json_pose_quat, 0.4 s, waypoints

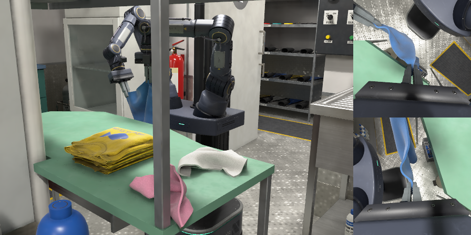R 361 -122 932, 2 50 -87, 99 -15 -6, 3. L 381 46 1020, 0 0 -100, -55 83 0, 4. Base. Camera 1480 1181 1267, -72 -64 -26, -66 75 0
{"right": {"position": [0.361, -0.122, 0.932], "rotation": [0.187, -0.737, -0.625, -0.176], "gripper": 0.003}, "left": {"position": [0.381, 0.046, 1.020], "rotation": [0.001, -0.288, 0.958, 0.000], "gripper": 0.004}, "base": [0.000, 0.000, 0.000]}

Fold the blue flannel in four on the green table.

{"right": {"position": [0.368, -0.126, 0.953], "rotation": [0.134, -0.734, -0.655, -0.124], "gripper": 0.000}, "left": {"position": [0.382, 0.057, 1.018], "rotation": [0.000, -0.425, 0.905, 0.001], "gripper": 0.000}}
